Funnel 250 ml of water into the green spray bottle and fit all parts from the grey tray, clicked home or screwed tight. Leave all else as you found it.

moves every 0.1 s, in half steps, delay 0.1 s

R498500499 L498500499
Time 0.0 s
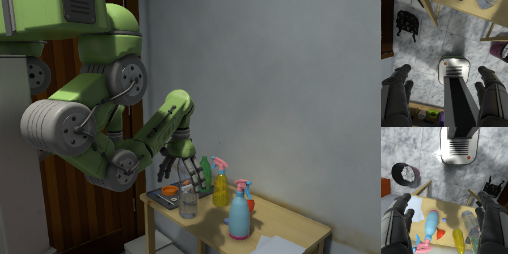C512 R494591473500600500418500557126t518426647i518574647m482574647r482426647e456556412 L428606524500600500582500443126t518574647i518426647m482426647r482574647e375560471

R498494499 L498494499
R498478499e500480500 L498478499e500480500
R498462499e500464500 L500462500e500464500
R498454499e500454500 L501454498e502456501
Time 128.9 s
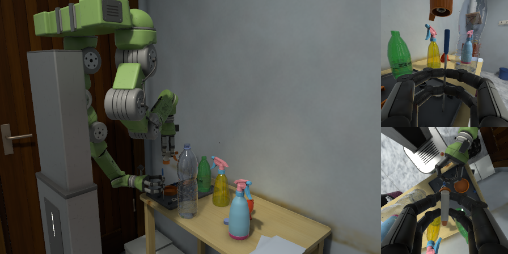C512 R473602585497600500481499598009t519489646i518515646m482513645r482488646e459553511 L468643584596500471471500404000t518507630i518494630m482494630r482506630e390573575

R476526494497500498500 Lt501487489i500517489m500518488r500483489
R484526496
R493522496
R497516498 Lt500490491i500512492m500513491r500487492
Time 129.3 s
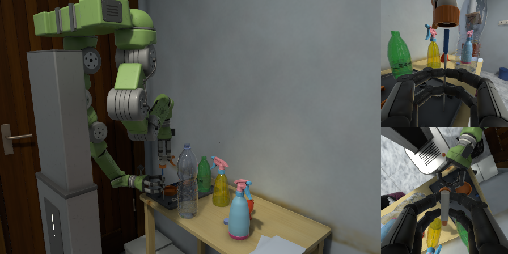C512 R469607584498600498481502598009t519489646i518515646m482513645r482488646e458554510 L468643584596500471471500404000t519506630i518494630m482494630r482506630e390573575

R498514499 Lt500493493i500509495m500509494r500491495
R499512497500500500500 Lt499495496i500504498m500505497r500495498
R499508497 Lt499497497i500503499m500503497r500497498
hold
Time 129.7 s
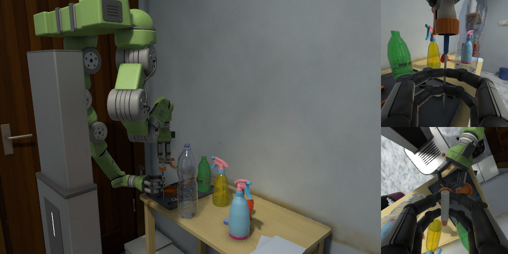C512 R469610584498600498481502598009t519489646i518515646m482513645r482488646e458556510 L468643584596500471471500404000t518507630i518494630m482494630r482506631e390573575

hold
Lt500496496i500504498m500505497r500496498
hold
R499504497 Lt501495496i500505498m500507497r500495498
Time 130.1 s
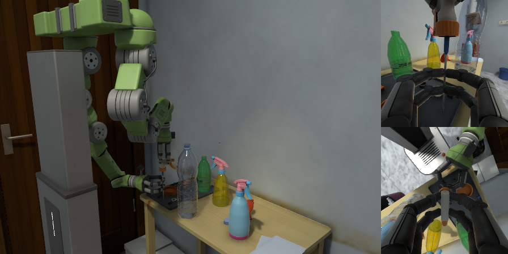C512 R469610584498600498481502598009t519489646i518515646m482513645r482488646e458556510 L468643584596500471471500404000t518507630i518494630m482493630r482506630e390573575

R499510497 Lt500494496i500506497m500508496r500494497
R500514500
R500514500 Lt500493495i500508496m500509495r500492496
R499516497
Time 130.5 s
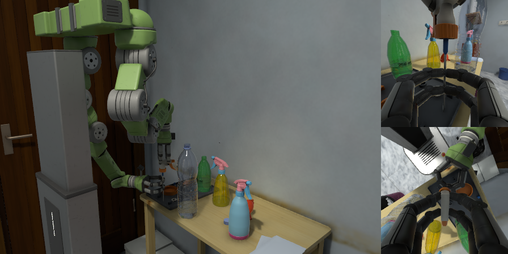C512 R469612584498600498481501598009t519489646i518515646m482513645r482488645e458556510 L468643584596500471471500404000t518507630i518494630m482494630r482506630e390573575

R498516495 Lt500493494i500510495m500510494r500490495
R498516495 Lt500492494i500511494m500511493r500489494
hold
R498518495t499528483i500462476m500465478r500535478 Lt500491493i500512493m500512492r500488493
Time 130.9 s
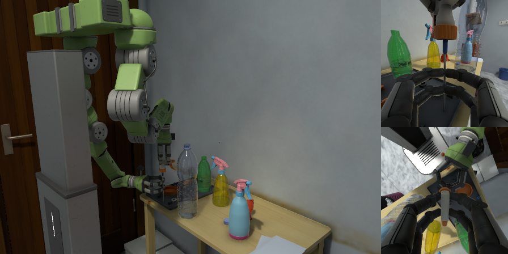C512 R469612585498600499481501598009t519489646i518515646m482513645r482488645e458556510 L468644584596500471471499404000t518506630i518494630m482494630r482506630e390573575

Lt500491492i500513492m500513491r500487492
R499520493
Lt500490491i500515491m500515490r500486491
Lt500489491m500515489r500485490
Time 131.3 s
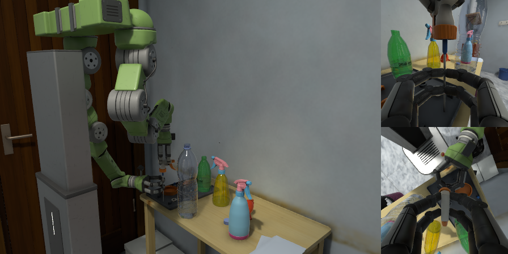C512 R469612585498600499481501598009t518490646i518515646m482513645r482488645e458557510 L468643584596500471471499404000t518506630i518493630m482494630r482506630e390573576

R499518493 Li500516490m500516489r500484490
hold
Lt500488490i500517489m500517488r500483489
hold
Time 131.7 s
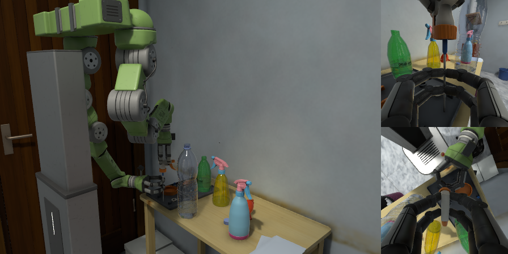C512 R469612585498600499481501598009t518490646i518515646m482513645r482488645e458557510 L468643584596500471471499404000t518506630i518493630m482494630r482506630e390573575

hold
R498514492 L501498498t500494495i500509495m500509494r500491495
R498510492 Lt501500500i500501500m500501500r500499500
R498508495 L500500500t500501500i500499500m500499500r500501500
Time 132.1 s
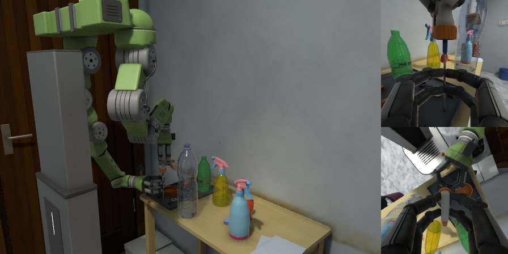C512 R469612584498600499481501598009t518490646i518515646m482513645r482488645e458556510 L468643584596500471471500404000t518506630i518494630m482494630r482506630e390573576

R497504496 Lt500502500i500498500m500498500r500502500
R499502497 L501502498t500503500i500497500m500497500r500502500
R500498496 L497502498t500503500i500497500m500497500r500503500
L479498504t500509500i500492500m500491500r500509500
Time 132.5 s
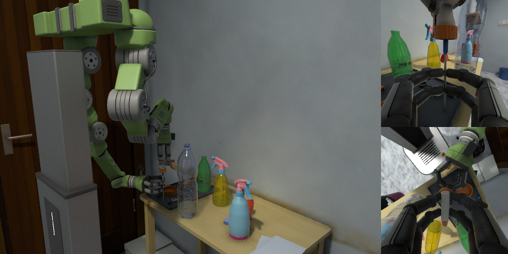C512 R469612584498600498481501598009t518490646i518515646m482513645r482488645e458556510 L468644584596500471471500404002t518509630i518491630m482492630r482509630e390574576

R499496497 L460492510t500513501i500487500m500486500r500516500
R498480499 L444488515502500501500t500513500i500486500m500485500r500517499
R498460499 L440486522503502502500t500508500r500510500
R498448499 L443482541512510511500m500495500r500503500
